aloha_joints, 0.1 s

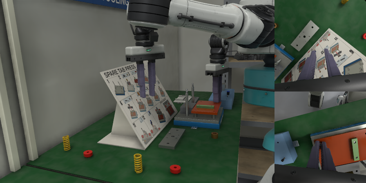R joints 96 22 -104 122 -92 77 -84, 319 -51 78, 0 0 -100, -5 100 0, 7. L joints 128 75 -121 122 101 -90 30, 361 340 178, 0 0 -100, 25 97 0, 26. Torso joints 337. Base. Camera -245 907 370, 74 -64 -22, -66 -75 -6
[2.233, 1.310, -2.115, 2.129, 1.760, -1.570, 0.517, 0.20, 1.670, 0.391, -1.823, 2.125, -1.609, 1.345, -1.462, 0.05, 0.337, 0.000, 0.000, 0.000]

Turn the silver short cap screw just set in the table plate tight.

[2.227, 1.313, -2.120, 2.131, 1.752, -1.562, 0.516, 0.20, 1.654, 0.392, -1.818, 2.123, -1.616, 1.345, -0.983, 0.00, 0.340, 0.000, 0.000, 0.000]
